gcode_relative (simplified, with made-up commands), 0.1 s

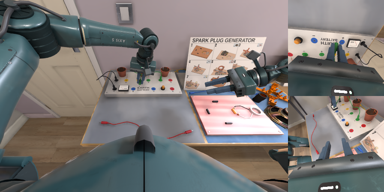R 404 -277 157, 22 80 -56, 97 -26 1, 36. L 504 20 110, 9 16 -98, 7 98 17, 11. Base. Head 0 49. Camera 107 0 441, 66 0 -75, 0 -100 0

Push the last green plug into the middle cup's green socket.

T2 G91 G1 X17.8 Y-8.7 Z-2.0 A-1.5 B-5.8 C3.0 S0.1
